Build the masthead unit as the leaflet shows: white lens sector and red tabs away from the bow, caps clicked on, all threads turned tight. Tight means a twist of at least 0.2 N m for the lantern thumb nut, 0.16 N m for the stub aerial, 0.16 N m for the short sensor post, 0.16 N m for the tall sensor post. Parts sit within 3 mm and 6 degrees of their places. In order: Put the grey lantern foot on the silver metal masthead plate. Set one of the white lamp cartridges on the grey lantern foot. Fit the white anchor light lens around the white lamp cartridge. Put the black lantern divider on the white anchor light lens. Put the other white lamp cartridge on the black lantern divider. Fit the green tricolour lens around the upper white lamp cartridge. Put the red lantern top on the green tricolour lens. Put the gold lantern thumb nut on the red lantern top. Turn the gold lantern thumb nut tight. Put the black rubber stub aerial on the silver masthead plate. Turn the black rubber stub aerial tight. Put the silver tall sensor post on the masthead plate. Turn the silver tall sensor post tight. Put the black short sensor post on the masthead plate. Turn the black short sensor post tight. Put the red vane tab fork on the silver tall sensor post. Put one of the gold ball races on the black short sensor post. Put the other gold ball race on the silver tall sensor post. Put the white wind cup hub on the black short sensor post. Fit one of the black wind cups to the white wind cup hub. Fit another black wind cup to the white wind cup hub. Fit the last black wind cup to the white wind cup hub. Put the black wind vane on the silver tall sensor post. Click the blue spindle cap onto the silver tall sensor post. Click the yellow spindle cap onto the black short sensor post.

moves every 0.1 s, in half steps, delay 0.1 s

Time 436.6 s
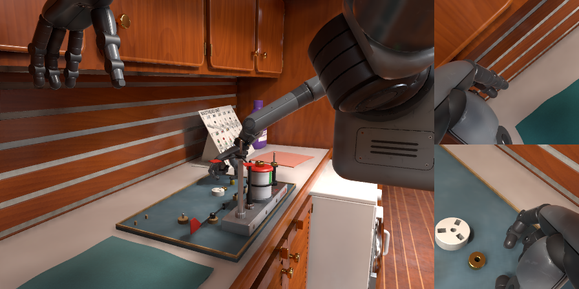C511 R508589524498597475401501513021t517521608i526572609m506544575r487540566e604494510 L455498361500600500586500450096t517513622i529394623m506393625r482393621e538454282

hold
hold
R498504482
R496508463
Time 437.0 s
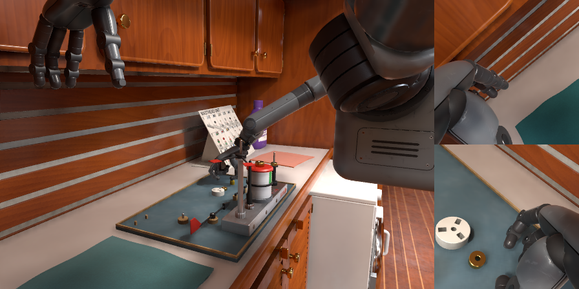C511 R508589523497597476401501513021t517521608i526572609m506544575r487540566e604494510 L455498361500600500586500450096t517513622i529394623m506393625r482393621e538454282

R493516461
R495524468499498501500t500503500i500497500
R497526480t500505500i500494500
R500524494
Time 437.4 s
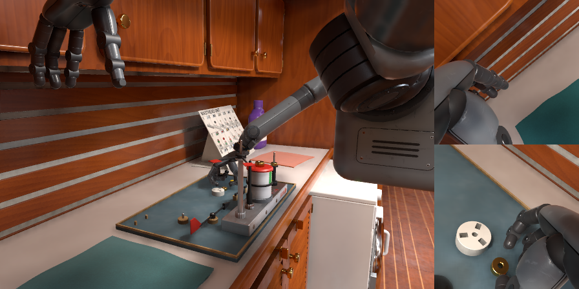C511 R507593516497597476401500512019t517522608i526570609m506544575r487540566e603494510 L455498360500600500586500450096t517513622i529394623m506393625r482393621e538454282

R500514500t500503500i500494500
Ri500494500
Rt500502500i500494499
Rt500503500i500494499
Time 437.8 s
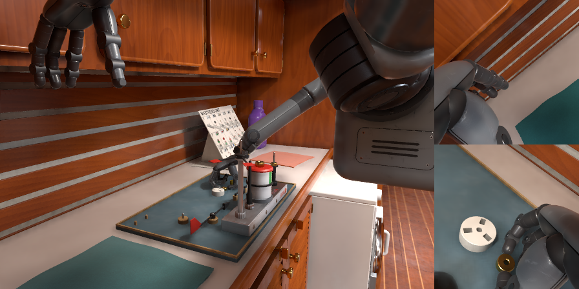C511 R507595516497597475401500512011t518526608i525562609m506544575r487540566e602495510 L455498361500600500586501450096t517513622i529394623m506393625r482393621e538454282

Rt500504500i500495500
Rt500501499i500499499
Rt500503499i500497498m500500498r500501498
Rt501505498i500495496m500500497r500500497
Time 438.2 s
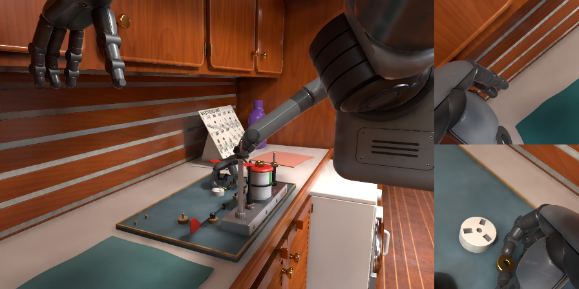C511 R507595515497597475401500512009t517527608i525560609m506544575r487540566e602495510 L455498361500600500586500450096t517513622i529394623m506393625r482393621e538454282

Rm500500497r500500497
Rt501505498i500493497m500500497r500500497
R500496500500498500500m500500497r500500497
R500470500500488500500m500500497r500500497
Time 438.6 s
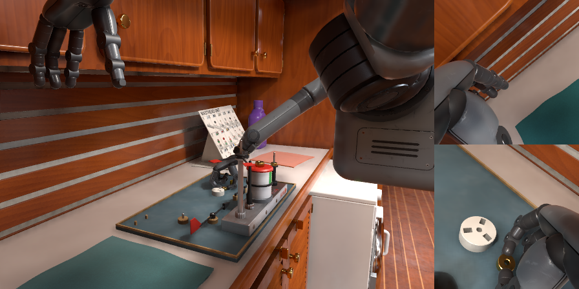C511 R507595516497597475401500512007t517529607i525560609m506544571r487540562e602495510 L455498361500600500586500450096t517513622i529394623m506393625r482393621e538454282

R501436496501474499500m500500497r500500497
R499406483501460499500
R502390469500448500500m500500497r500501498
R501386449499442499500e501468499
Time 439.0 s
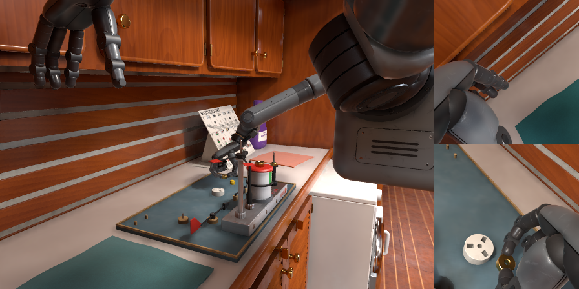C511 R507580513503597477400500490007t517529607i525560609m506544567r487540559e605493510 L455498361500600500586500450096t517513622i529394623m506393625r482393621e538454282

R503392432499440499500m500500497r500501498e496470499
R504402414499438499500e490476499
R507414399499438499500e484478499
R508426389500438497500m500501499r500501499
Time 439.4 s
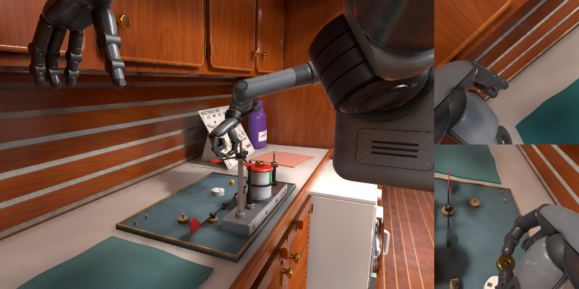C511 R508558498512597480414500448007t517529607i525560609m506544564r487542557e605487510 L455498361500600500586500450096t517513622i529394623m506393625r482393621e538454282

R509438382500438497500
R510444378499438499500
R509444377499438499500
R509446377499438499500
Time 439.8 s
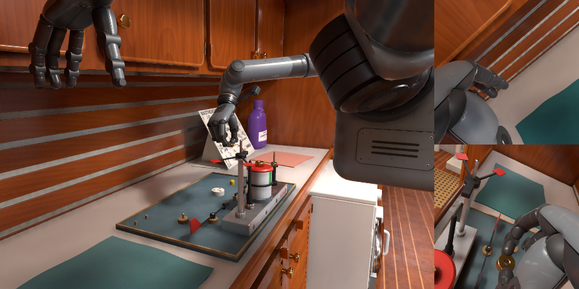C511 R511545474520597488445501416007t517529607i525560609m506545563r486542556e599484510 L455498361500600500586500450096t517513622i529394623m506393625r482393621e538454282

R509448379500440497500e425496493
R510448384500442497500e419490487
R509454396500448500500e424494484
R508468415500458500500e436500484
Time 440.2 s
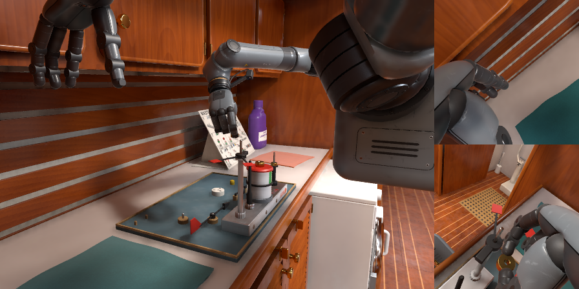C511 R513534449524597498486502401007t517529607i525560609m506545563r486542556e584483508 L455498361500600500586500450096t517513622i529394623m506393625r482393621e538454282

R505480439499470499500e447496483
R503492470499484499500e473500491
R503498491
hold
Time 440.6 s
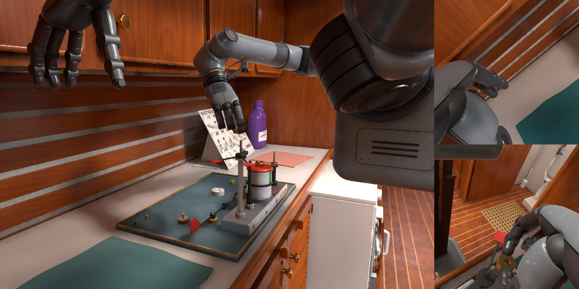C511 R513531438524597503505502400007t517529607i525560609m506545563r486542556e573483505 L455498360500600500586500450096t517513622i529394623m506393625r482393621e538454282

hold
R508506500
R516512498497500500500
R513516498
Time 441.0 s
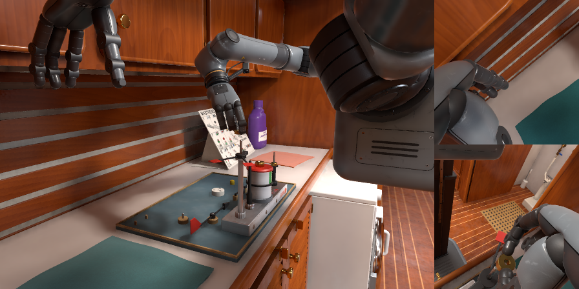C511 R515532438524597502505501400007t517529607i525560609m506545563r486542556e574483506 L455498361500600500586500450096t517513622i529394623m506393625r482393621e538454282

R504516501
hold
hold
hold
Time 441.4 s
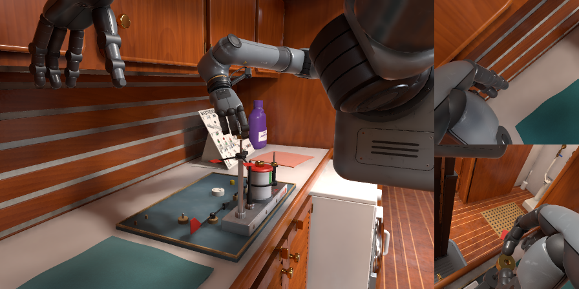C511 R516534438524597501505500400007t517529607i525560609m506545563r486542556e575485506 L455498361500600500586500450096t517513622i529394623m506393625r482393621e538454282

hold
hold
R500502500
R500504500
R500504500
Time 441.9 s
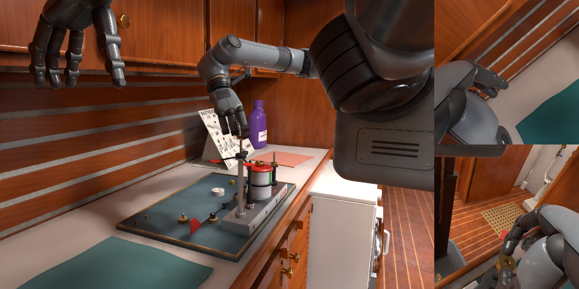C511 R516534438524597501505500400007t517529607i525560609m506545563r486542556e575485506 L455498361500600500586500450096t517513622i529394623m506393625r482393621e538454282

R500504500
R500504500
R500504500
R500504500
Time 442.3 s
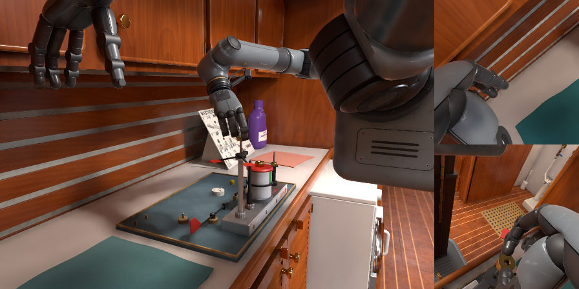C511 R516535438524597501505500400007t517529607i525560609m506545563r486542556e575485506 L455498361500600500586500450096t517513622i529394623m506393625r482393621e538454282

R501504499
R501506499
R500510500
R500512500t501502499i499494497
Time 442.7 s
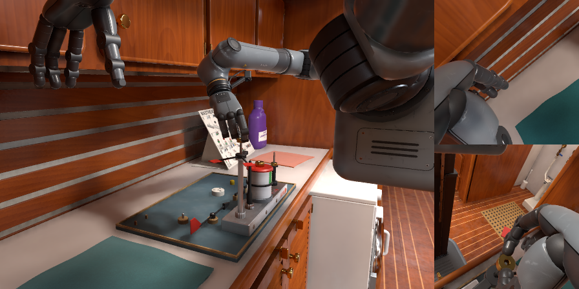C511 R516537438524597501505500400007t517529607i525560609m506545563r486542556e575486506 L455498361500600500586500450096t517513622i529394623m506393625r482393621e538454282

R501512499t501500500i500496498m500499501r500500501
R501512499m500499502r500500502
R500512500m500499503r500499503
R500510500t501502499
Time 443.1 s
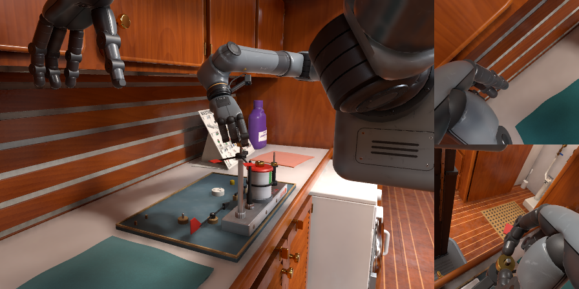C511 R516539438524597501505500400007t517528608i525560609m506544565r487542558e575487506 L455498361500600500586500450096t517513622i529394623m506393625r482393621e538454282

R500510500
R500512500
R500512500
R500510500
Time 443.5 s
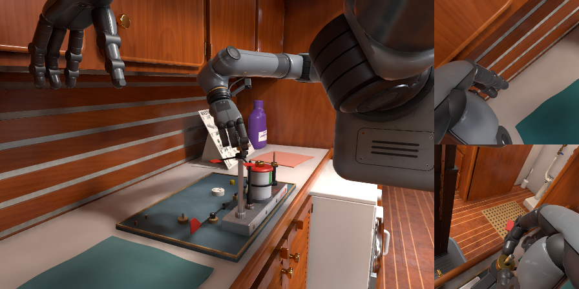C511 R516542438524597501505500400007t518528608i525560609m506544567r487542559e575488506 L455498361500600500586500450096t517513622i529394623m506393625r482393621e538454282

R500510500
R501512499
R501512499e500500500
R501510501e500498500
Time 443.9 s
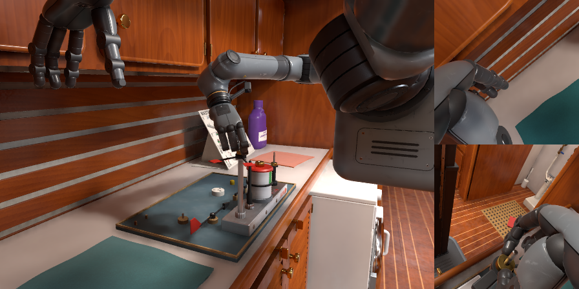C511 R516544438524597501505500400007t518528607i525560609m506544567r487542559e575489506 L455498361500600500586500450096t517513622i529394623m506393625r482393621e538454282

R500498500i499495498m500500501e500502500
hold
Rm500501500
Rm500500499
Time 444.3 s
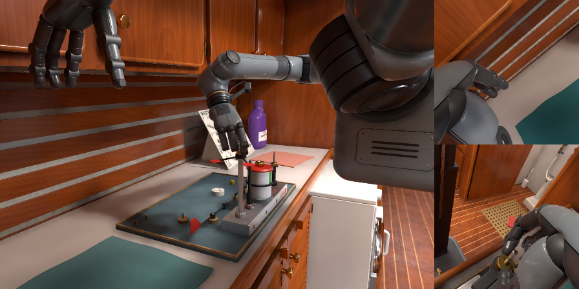C511 R516544438524597501505500400007t518528608i525560609m506544567r487542559e575489506 L455498361500600500586500450096t517513622i529394623m506393625r482393621e538455282

hold
hold
Rt500501500i500497499
Rt500500499i500499500
Rt500499500i500501500
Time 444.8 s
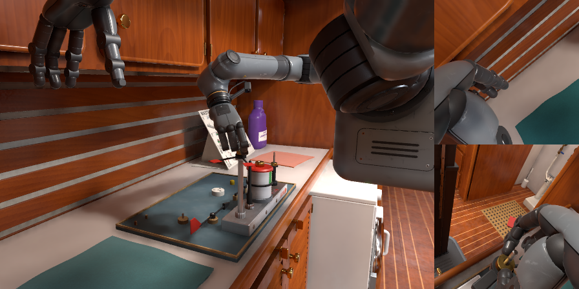C511 R516544438524597501505500400007t518528608i525560610m506544566r487542559e575489506 L455498361500600500586500450096t517513622i529394623m506393625r482393621e538455282

Rt500498500i500502500
Rt500497500i500502499
Rt500497500i500503499
Rt500493500i501509500m500500504r500499503
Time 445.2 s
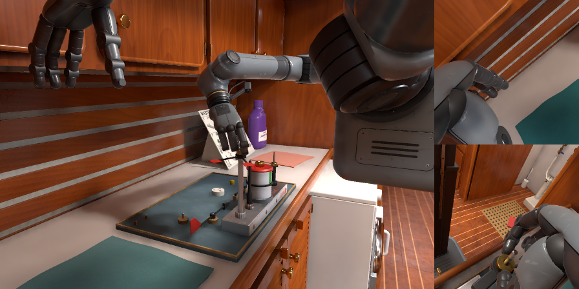C511 R516544438524597501505500400011t517525608i525562609m506544566r487542559e575489506 L455498361500600500586500450096t517513622i529394623m506393625r482393621e538455282

Rt500496500i501508500m500500506r500499505
Rt500499500m500500506r500499505
Rm500500504r500500504
Rm500500503
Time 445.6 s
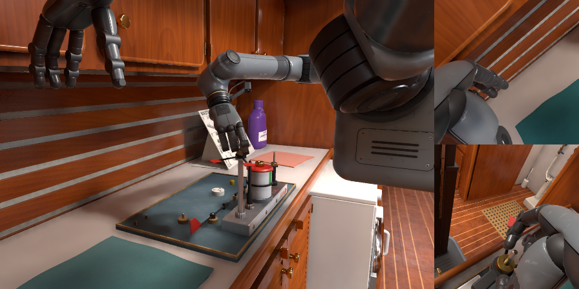C511 R516544438524597501505500400019t517521608i526571609m506544572r487540564e575489506 L455498361500600500586500450096t517513622i529394623m506393625r482393621e538455282

Rr500500502
R501484501
R503456503
R506434517500502500500t500494500i501505500
R514426538500504500500t500489505i501511505
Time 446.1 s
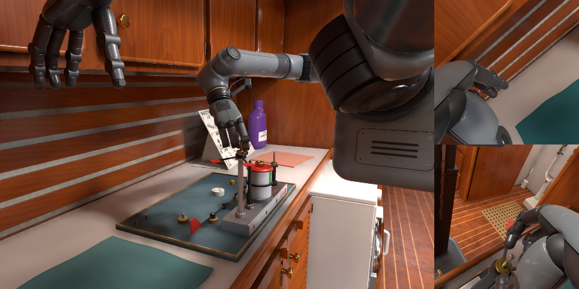C511 R516540439524597501505500400019t517522608i526571609m506544575r487540567e575488507 L455498361500600500586500450096t517513622i529394623m506393625r482393621e538455282

R523448566500506500500t500489507i501511507
R531496590499506499500t500493505e570486513
R533538602500506497500
R529560601501504499500
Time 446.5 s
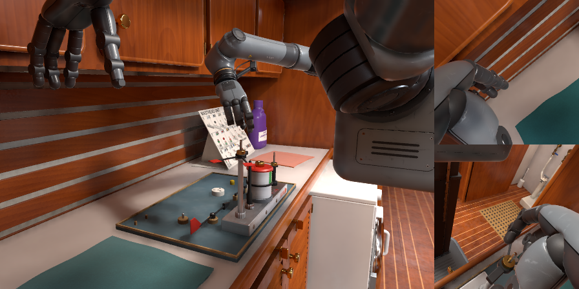C511 R520530451524597500501500400036t517511614i527583616m506544575r487540567e586483509 L455498360500600500586500450096t517513622i529394623m506393625r482393621e538454282

R519570597501504499500
R505574595500506500500
R488576592
R472574589501504499500e476530499
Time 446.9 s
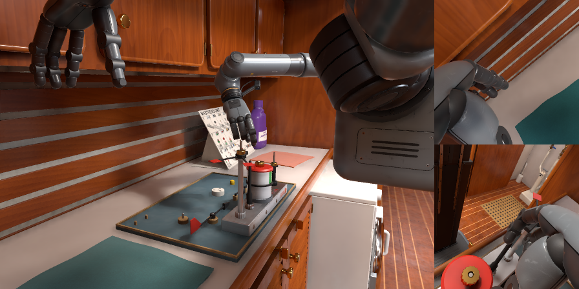C511 R524544472524597499497499400037t517510614i527583616m506544575r487540567e596487510 L455498361500600500586501450096t517513622i529394623m506393625r482393621e538454282

R456576582501506499500e453532497
R439572574503506500500
R429570567501504501500
R423570562501504501500
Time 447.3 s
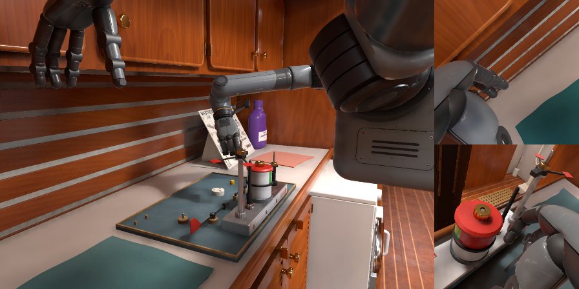C511 R516560490525597497493499400037t517510614i527583616m506544575r487540567e587494509 L455498361499600500586501450096t517513622i529394623m506393625r482393621e538454282

R423572556501506501500
R429576549
R446578537504504501500
R467572521504504501500
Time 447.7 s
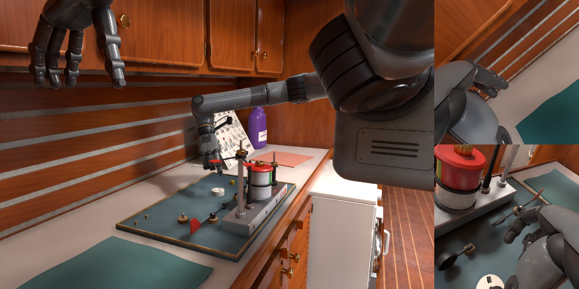C511 R501576503525597496489498401037t517510614i527583616m506544575r487540567e567506502 L455498361499600500586501450096t517513622i529394623m506393625r482393621e538454282

R483550509
R493524502
hold
hold
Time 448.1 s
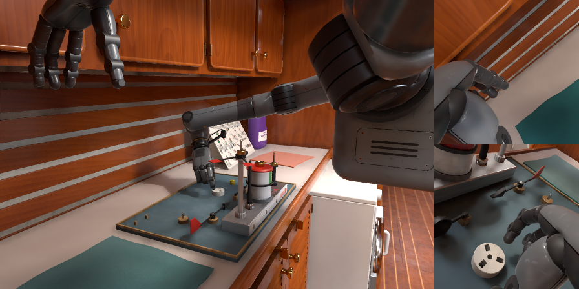C511 R496587506524597496487500401037t517510614i527583616m506544575r487540567e557512494 L455498361500600500586500450096t517513622i529394623m506393625r482393621e538454282

hold
hold
hold
R499498499
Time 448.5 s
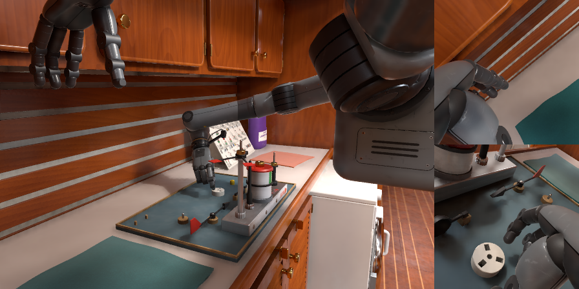C511 R496587506524597497487500401037t517510614i527583616m506544575r487540567e557512494 L455498361500600500586500450096t517513622i529394623m506393625r482393621e538454282

R499498499
hold
hold
R511504494500512500500e532492524
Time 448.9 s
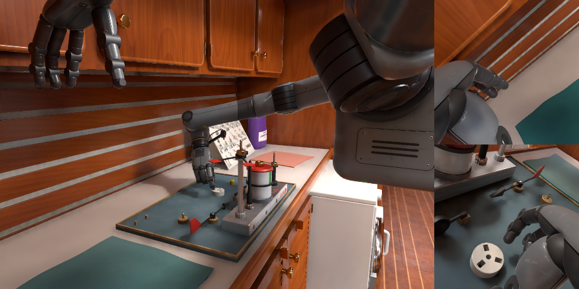C511 R496587506524597497487500401037t517510614i527583616m506544575r487540567e557512494 L455498361500600500586500450096t517513622i529394623m506393625r482393621e538454282

R524510486500524500500
R528520488500524500500
R520528491499520501500t500503496i500497496
R510530495t500505494i500495493
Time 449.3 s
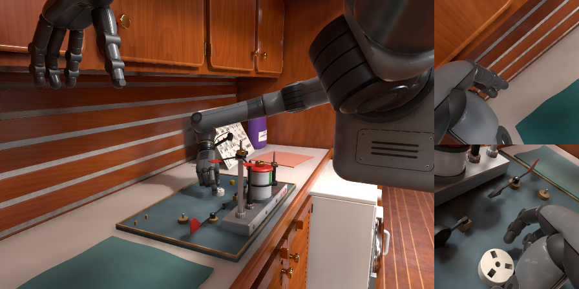C511 R500590504523597494474500404037t517510614i527583616m506544575r487540567e566511500 L456498361500600500586500450096t517513622i529394623m506393625r482393621e538455282

R503524497
R499514499t500504497i500496497
R499504499500500500500t500504499i500495499
R500500500t500505500i500495500
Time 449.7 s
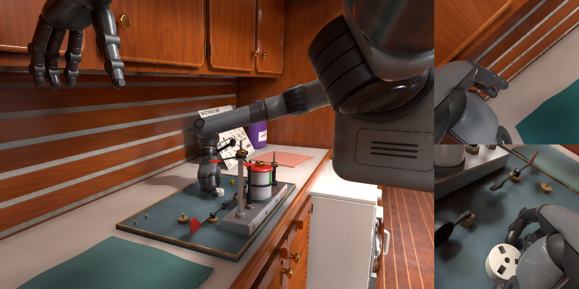C511 R500594503523597493470500404028t517516608i527577609m506544575r487540567e567514500 L455498361500600500586500450096t517513622i529394623m506393625r482393621e538455282

Rt500505500i500495500
Rt500500499i500499500
Rt500503499i500497499m500500499r500500499
Rt501506498i500494497m500500497r500500497
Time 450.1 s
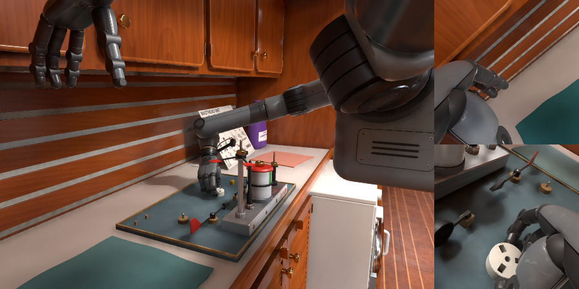C511 R501594503523597493470500404025t517518608i526574609m506544575r487540567e567514500 L455498361500600500586500450096t517513622i529394623m506393625r482393621e538455282

Rt501507499i500493498
Rt501508499i500492498m500500497r500500497
Rm500500497r500500497
Rm500500497r500500497
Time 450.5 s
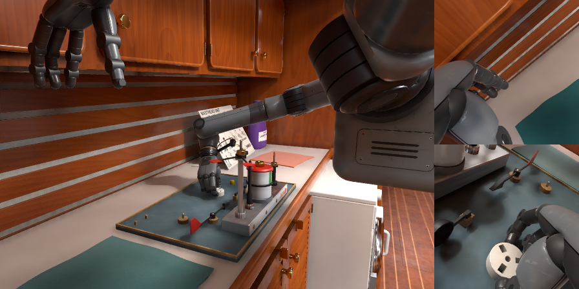C511 R501594503523597493470500404023t517519608i526573609m506544571r487540563e567514500 L455498361500600500586500450096t517513622i529394623m506393625r482393621e538455282

Rm500500497r500500497
R501500501
Rm500500497r500501497
hold
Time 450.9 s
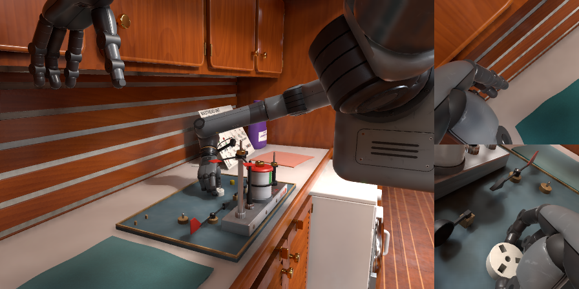C511 R501594503523597493470500404023t517519608i526573609m506544568r487540560e567514500 L455498361500600500586500450096t517513622i529394623m506393625r482393621e538455282

Rm500500497r500501498
hold
Rm500501498r500501499
R508486500500498500500
R521462498500492500500
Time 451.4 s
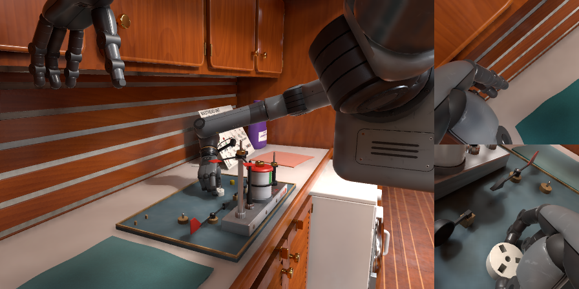C511 R501594503523597493470500404023t517519608i526573609m506544564r487542557e567514500 L455498361500600500586500450096t517513622i529394623m506393625r482393621e538455282

R541440494500484500500
R565426492500478500500e569448534
R583422493500474500500e579442533
R590420491499470499500e577444526
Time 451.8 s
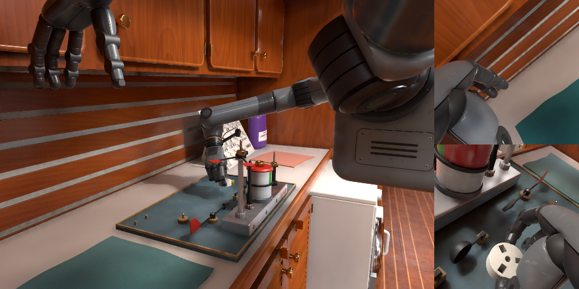C511 R509583502523597496481501402023t517519608i526573609m506545564r486542557e578507506 L455498361500600500586500450096t517513622i529394623m506393625r482393621e538454282

R594418490499470499500e578444519 Le500502500
R593418488499470499500e578444510
R589422490499470499500e571446503
R586428490497472497500e565454498
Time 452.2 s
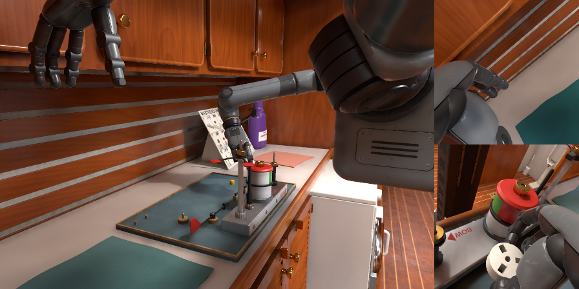C511 R529566501523597502502501400023t517519608i526573609m506545564r486542557e596494510 L455498361500600500586500450096t517513622i529394623m506393625r482393621e538454282

R572440493498478496500e555460494
R555458494500482497500
R534474496499488499500
R516490498
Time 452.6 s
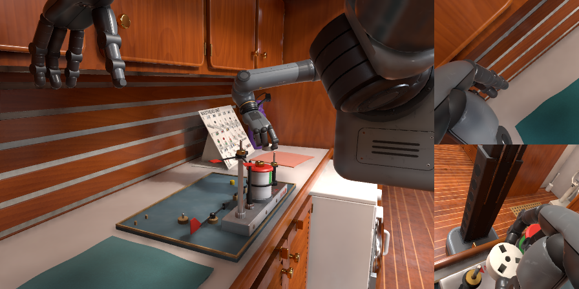C511 R544553499523597506520501402023t517519608i526573609m506545564r486542557e608485509 L456498361500600500586500450096t517513622i529394623m506393625r482393621e538454282

hold
hold
hold
R509504517
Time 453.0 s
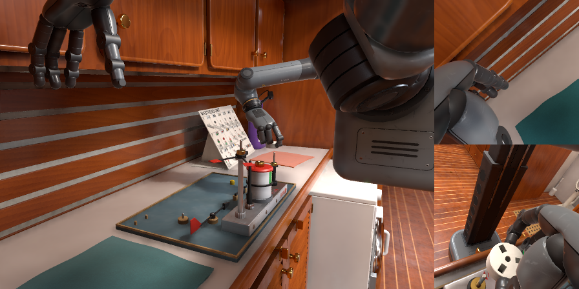C511 R546552499523597505522500402023t517519608i526573609m506545564r486542557e610484509 L455498361500600500586500450096t517513622i529394623m506393625r482393621e538454282

R517510529
R515518522501500499500
R506522508
R500516503
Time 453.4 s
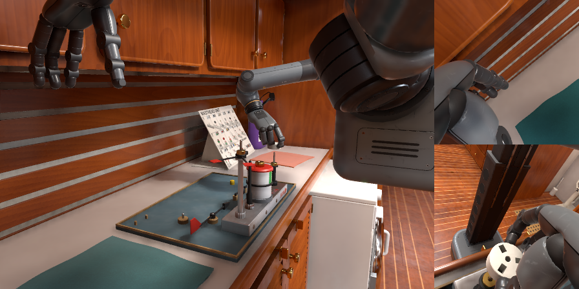C511 R549554503524597506522500402023t517519608i526573609m506545564r486542557e611484509 L455498361500600500586500450096t517513622i529394623m506393625r482393621e538454282

R500506500501500501500
hold
hold
hold
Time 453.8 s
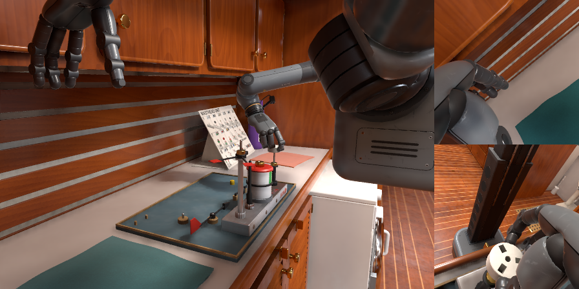C511 R549556503523597506522501402023t517519608i526573609m506545564r486542557e611485509 L455498361500600500586500450096t517513622i529394623m506393625r482393621e538454282

hold
R497502500
R499504499
R500504500
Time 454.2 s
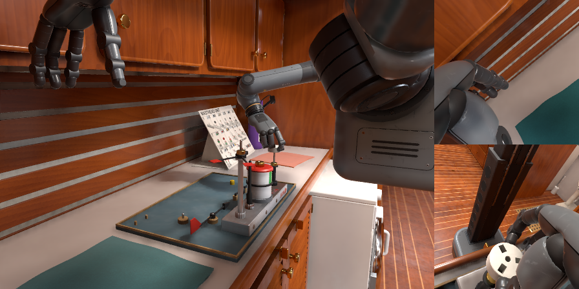C511 R549556503523597506522501402023t517519608i526573609m506545564r486542557e610485509 L455498361500600500586500450096t517513622i529394623m506393625r482393621e538454282

R500504500
R500504500
R500504500
R500506500
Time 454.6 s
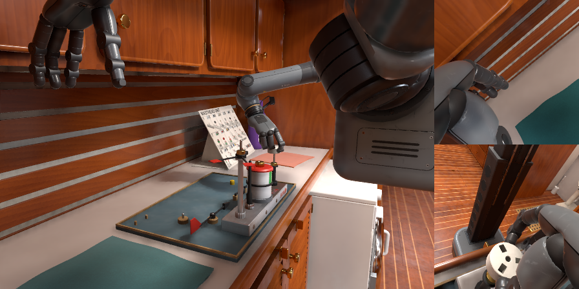C511 R549557503523597506522501402023t517519608i526573609m506545564r486542557e610485509 L455498361500600500586500450096t517513622i529394623m506393625r482393621e538454282

R500508500
R500510500
R500510500
R500510500
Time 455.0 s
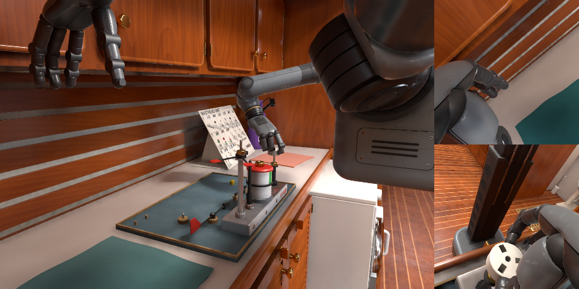C511 R549559503523597506522501402023t517519608i526573609m506545564r486542557e610486509 L455498361500600500586500450096t517513622i529394623m506393625r482393621e538454282

R500512500
R500512500
R500512500
R500512500t502507498
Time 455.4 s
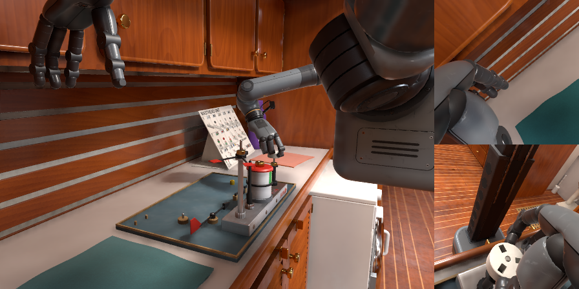C511 R549561503523597506522501402023t517519608i526573609m506545564r486542557e610487509 L455498361500600500586500450096t517513622i529394623m506393625r482393621e538454282

R500512500
R500512500
R500510500
R500510500
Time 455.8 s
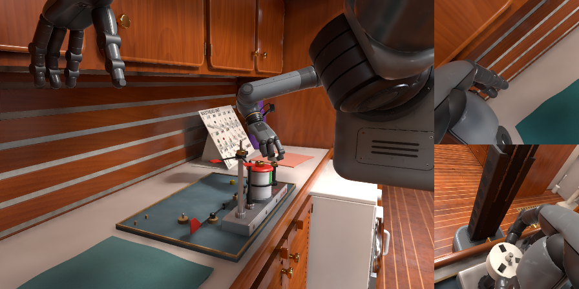C511 R549564503523597506522501402023t517519608i526573609m506545564r486542557e609488509 L455498361500600500586500450096t517513622i529394623m506393625r482393621e538454282

R500510500
R500512500
R500512500
R500500500
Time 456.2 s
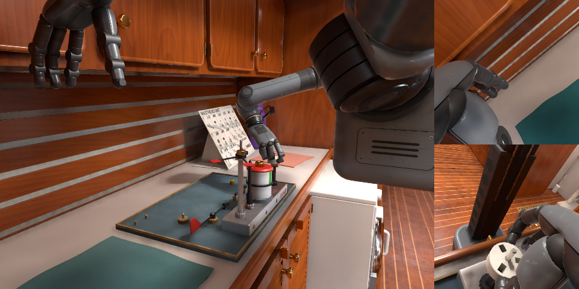C511 R549566503523597506522501402023t517519608i526573609m506545564r486542557e609489510 L455498361500600500586500450096t517513622i529394623m506393625r482393621e538454282

hold
hold
hold
hold
